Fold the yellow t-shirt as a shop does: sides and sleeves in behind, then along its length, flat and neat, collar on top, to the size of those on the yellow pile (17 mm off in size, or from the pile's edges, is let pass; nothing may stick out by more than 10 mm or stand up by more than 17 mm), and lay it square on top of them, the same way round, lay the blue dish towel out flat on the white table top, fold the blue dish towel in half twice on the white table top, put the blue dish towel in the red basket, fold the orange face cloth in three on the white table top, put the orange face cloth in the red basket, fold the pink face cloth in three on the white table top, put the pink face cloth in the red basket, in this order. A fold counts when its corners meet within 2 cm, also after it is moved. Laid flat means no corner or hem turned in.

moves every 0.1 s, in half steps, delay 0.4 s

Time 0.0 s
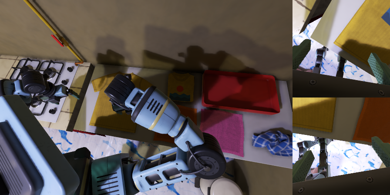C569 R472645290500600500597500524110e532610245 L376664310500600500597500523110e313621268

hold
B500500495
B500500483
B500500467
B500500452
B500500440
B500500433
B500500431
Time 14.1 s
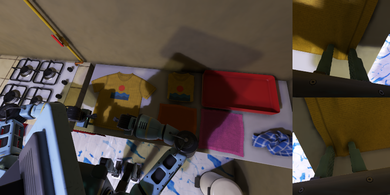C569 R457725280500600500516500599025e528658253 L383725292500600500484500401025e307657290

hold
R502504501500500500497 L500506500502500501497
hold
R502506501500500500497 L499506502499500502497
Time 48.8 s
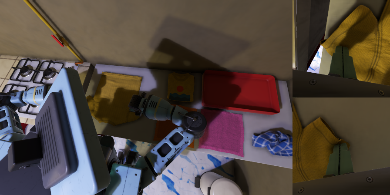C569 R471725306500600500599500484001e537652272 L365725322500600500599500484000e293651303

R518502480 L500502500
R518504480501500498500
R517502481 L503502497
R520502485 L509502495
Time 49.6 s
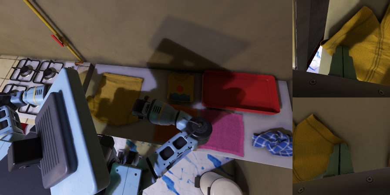C569 R476725300500600500599500484001e542652266 L365725322500600500599500484000e293651304

R521502488 L522502486
R523502488 L522502486
R519504491 L519502487
R514504493 L513502491
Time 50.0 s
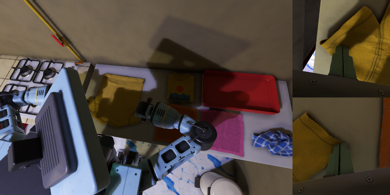C569 R480725297500600500599500484001e545652261 L368725320500600500599500484000e295652305

R509502495 L507504494
hold
hold
hold
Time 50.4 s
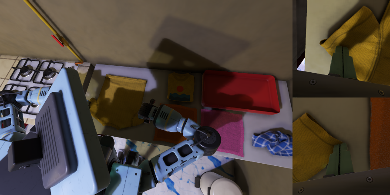C569 R484725295500600500599500484001e547651256 L372725317500600500599500484000e298652308

R500482500500502500540 L500482500498500499540
R498462504500502500540 L503462503498500499540
R487448523503500499540 L516450518503500499540
R475450546507500499540 L531450534507500499540
R464462565510500498535 L541462549510500498534
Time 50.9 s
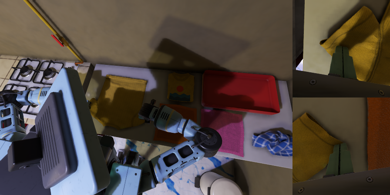C569 R485725294500600500599500484001e548651255 L373725317500600500599500484000e299653308

R458476573510500498500e462486564 L548476559510500498500e540484529
R454484578512500499500e457488566 L550484560512500499500e544486529
R456488579512500499500 L550488560514500498500e548492526
R456492579514500498500 L552494561514500498500e548498524
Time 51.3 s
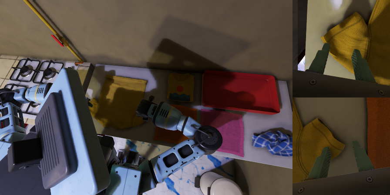C569 R482715299500600503599500483049e547648258 L376715320500600502599500484050e301649310

R457496581514500498500 L551496562512500497500e549500522
R459504580513500499500 L550502564512500497500e552502521
R461510581513500499500 L550508564514500498500
R464518580514500498500 L549520566514500498500
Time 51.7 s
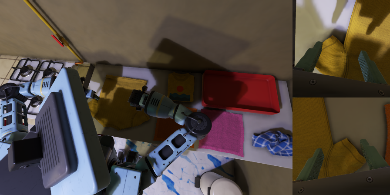C569 R474712313502600509599500483070e538646272 L385711331502600509599500484070e310646316

R471528579514500498500 L547530567514500498500
R477540575516500498500 L542540567514500498500
R481546571516498498500e460522526 L537544563515500496500
R487540553512498499500 L529538548512500497500
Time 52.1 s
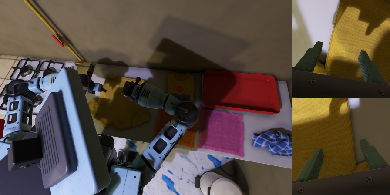C569 R465711331503598519599500483070e528647283 L396711345503598518599500484070e321647320

R492526538507500499500 L520528533509500500500
R498514519504500500500 L510514518
R500506504503500499500 L504504506503500499500e502494501
hold
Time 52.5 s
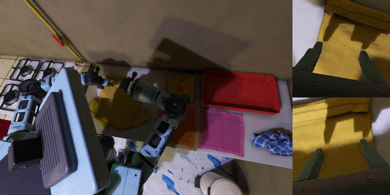C569 R459718348505596529599500483070e518652290 L406718359505596528599500484070e332652323

hold
R502500510 L500502509
R504500521 L503502519
R504502530 L507500529
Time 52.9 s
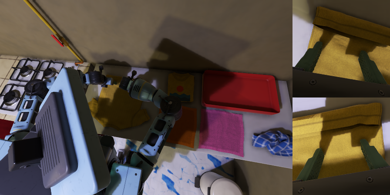C569 R458723355506594533599500483070e515654292 L410723366506594533599500484070e336654323

R506500536 L508500536
R506500540 L508500541
R508500541 L508500541
R508502541 L508500541
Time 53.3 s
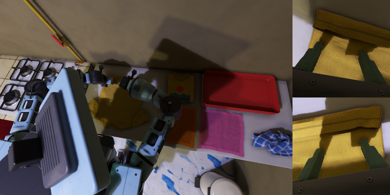C569 R458723357506594534599500483070e514654292 L410723368506594533599499484070e337654323

R508500541 L506500540
R508500541e475498513 L506500540
R506500540 L508500541
R508500541 L508500541
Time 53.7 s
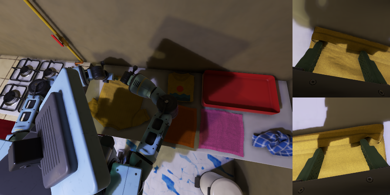C569 R460723364506594534599500483070e510655294 L412723375506594533599499484070e342655324

R509502539 L509502539
R509502539 L508500541
R507502538 L508500541
R505500533 L506500531
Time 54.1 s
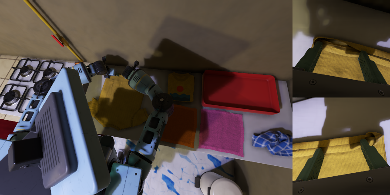C569 R461723374506594534599500483070e505655297 L414723385506594533599499484070e348656324

R503500523 L504500521
hold
L501500503
hold
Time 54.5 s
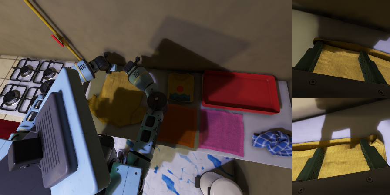C569 R463723382506594534599500483070e498657299 L415723394506594533599499484070e357658323

hold
hold
R502480501500500500493 L499482502500500500493
R501460498 L498460499e487472505
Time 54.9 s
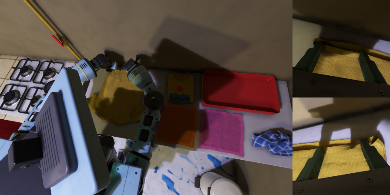C569 R464723385506594534599500483070e495657300 L416723396506594533599499484070e361658322

R505444480497500501493 L488444483499500502493e461460509
R510444458496500500500 L475442467496500500493e439460510
R517446444496500500493 L463448455493500501500
R517454433493500501500e564464474 L460456447493500501493
R518460427490500502493e561466473 L457462444493500501500
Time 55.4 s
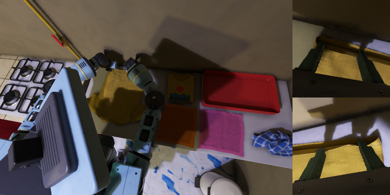C569 R464719385506594534599500483063e497655300 L416719396506594533599499484063e360655323

R519464429491500500500 L458464446491500500493
R515472443493500501494 L465472456493500501500
R509482460 L477480468495500502494
R505492480 L488490483496500500500
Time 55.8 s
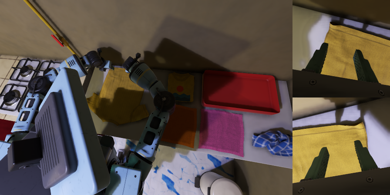C569 R466708374505595531599500483050e509648296 L409708387505595530599500484049e345648324

hold
hold
R500500500498500499500
hold
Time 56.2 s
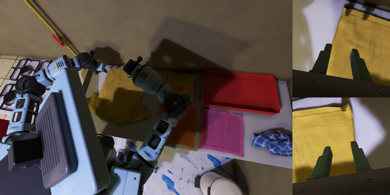C569 R469702361504596527599500483037e518644290 L402702378504596526599500484036e334644323

hold
hold
L502500501
L504500500 B500502500
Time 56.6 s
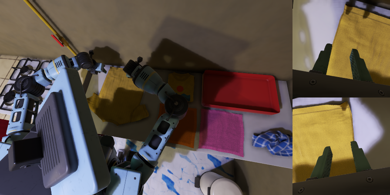C569 R470701361504596526599500483037e519643290 L401701377505597525599499484036e333644323

L507500499 B500503500
L507500499 B500505500
L510500498 B500506500
L512500497 B500507500
L514500498 B500507500
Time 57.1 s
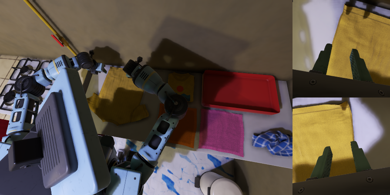C569 R469701361504597526599500483037e518643290 L402701377505597525599499484036e333644323

L516500498 B500508500
L519500497 B500509500
L519500497 B500510501
L519500497e519494502 B500510501
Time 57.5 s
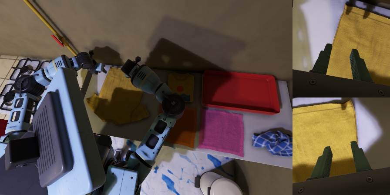C569 R467701361505597526599500483037e516643291 L401701377505597525599499484036e333644324

L519500497e519492502 B500510500
L521500496 B500510500
R500502500 L522502495 B500511500
L521500498 B500511500
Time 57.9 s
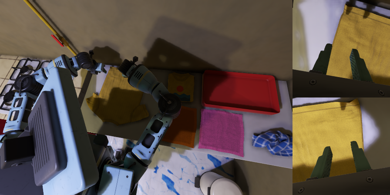C569 R462701362505597526599500484037e512643291 L401701377505597525599499484036e332645325

L519500497 B500510500
L519500497 B500509500
L519500497 B500509500
L517500497 B500508500
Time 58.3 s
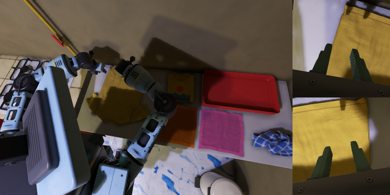C569 R458701363505597526599500484037e508643292 L401701377505597525599499484036e331644326

L512500497 B499507501
L512500499 B499506501
L512500499 B500506500
L509500500 B500504500
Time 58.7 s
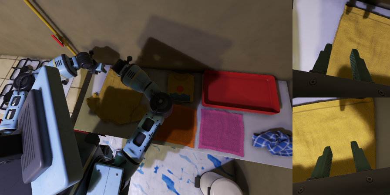C569 R454701363505597526599500484037e503643293 L401701377505597525599499484036e331644327

L504500500 B500503500
hold
hold
hold
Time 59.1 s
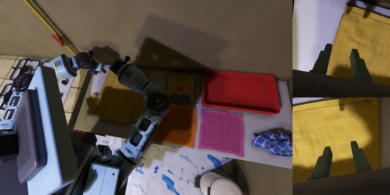C569 R451701364505597526599500484037e500643293 L401701377505597525599499484036e330644327

hold
L500500500
hold
hold
hold
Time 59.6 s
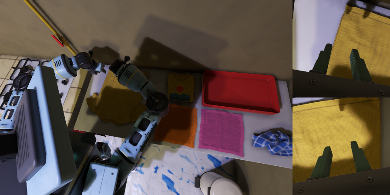C569 R451701364505597526599500484037e500643293 L400701377505597525599499484036e330644327

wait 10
R489500486498500499493 L501502503500500500492
R476502471497502501500 L499502506500502500500
R460502458495502502497 L500504509502502501500
R451502447493502501500 L500506511503502499500
R447502443493502501500 L501508512503504499500
R449504442495504502500e488496508 L501506513
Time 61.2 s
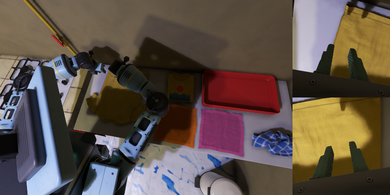C569 R449701362505597525599499484030e500643293 L401702377505597525599499484028e330644327

R449504442495504502500e485494509 L501504513503502499500
R449502442493502501500 L501506513503504499500
R444502444492502503500 L501508512502504501500
R443504446492504503500 L501508512502502501500
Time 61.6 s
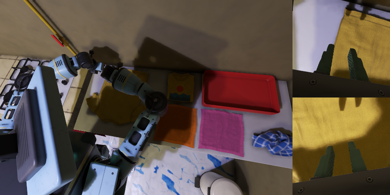C569 R438702351504598521598500482028e498643294 L401703380506596526598499482028e331645327

R442504448493504501500 L501506512504502500500
R441506451493502501500 L500506511
R437506454493502501500e460500519 L500508511503502499500
R435506460493502501500 L500508511503504499500
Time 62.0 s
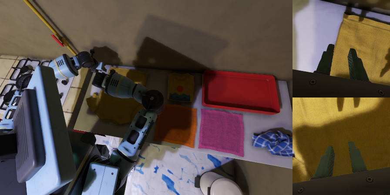C569 R429702340503599517598500480028e495643296 L401704382506596527598499480028e332646327

R432506467493502501500 L500508509
R429508472495502502500 L500508509502502501500
R428512480495500502500 L501512507
R427512491495500502500 L499510506503500499500
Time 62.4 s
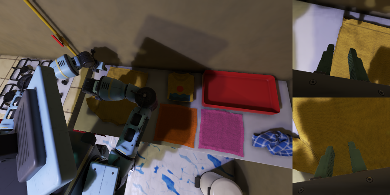C569 R414704328503599511597500477028e487644300 L401706385507595529598500478028e333647327

R424510499495500502500e431506513 L500510504
R424512503495500502500e425506510 L501510503503502499500
R425512506495500502500e427510506 L501510503
R426514508e424512503 L499512502502500501500
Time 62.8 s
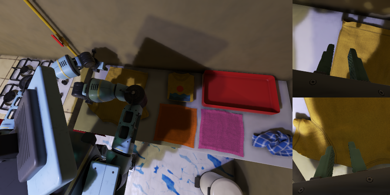C569 R399706323502600507597500477028e474646304 L401708387507595530597500477028e334649327

R426512513497500501500 L501510503
R429512512497500501500 L502510501503500499500
R444510508497500503500 L502510501
R460506506
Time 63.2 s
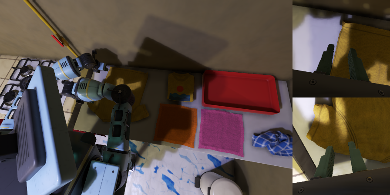C569 R384708324501600503597500476028e459648307 L401710387508594532597500476028e333650327

R481502503 L500502500
hold
R500500500
hold
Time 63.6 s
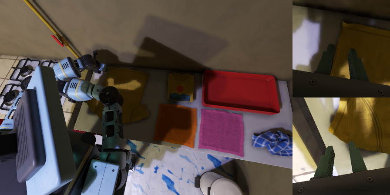C569 R369711327500600500597500476028e443651306 L401712388508594533597500476028e334651327

hold
Le502488501
Le504478502
L502498501e505478502
R501504503 L502504501e506486501
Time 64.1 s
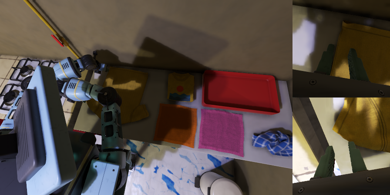C569 R367711327500600500597500476028e441651306 L401712388508594533597500476028e334651327

R502512505 L504508502e507498499
R502520510 L504516500498500499500e509514500
R504530511 L507526499497500501500
R504534515 L508530501497500501500
